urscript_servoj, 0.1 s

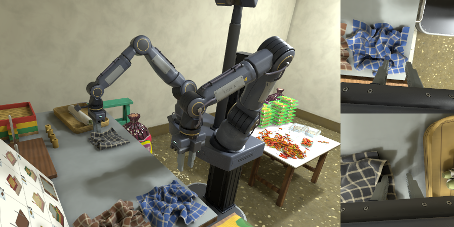R joints 6 42 -9 86 -17 49 -3, 524 -319 799, 0 0 -100, 1 -100 0, 36. L joints 14 18 15 105 -29 61 -74, 429 260 913, 0 0 -100, -100 0 0, 34. Torso joints 446. Base. Camera 904 759 1390, -57 -72 -39, -80 59 7
servoj([0.1126, 0.7281, -0.1604, 1.4954, -0.3029, 0.8638, -0.0501]) # right
rq_move(171) # right
servoj([0.2408, 0.3218, 0.2682, 1.8315, -0.5016, 1.0592, -1.2936]) # left
rq_move(177) # left
set_torso([0.446])
set_base([0.000, 0.000, 0.0000])

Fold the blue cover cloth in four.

servoj([0.1176, 0.7304, -0.1600, 1.4868, -0.3027, 0.8669, -0.0557]) # right
set_base([0.000, 0.000, 0.0001])
